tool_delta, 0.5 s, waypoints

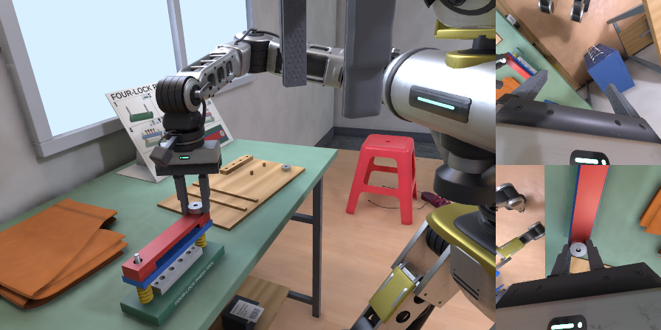R -120 308 566, 0 100 0, -100 0 6, 29. L 51 42 256, 0 100 0, 20 0 -98, 110. Base. Camera 424, -3 38 92, 100 7 0

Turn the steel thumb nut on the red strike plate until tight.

R499500500500499625471 L500500500 B500500500
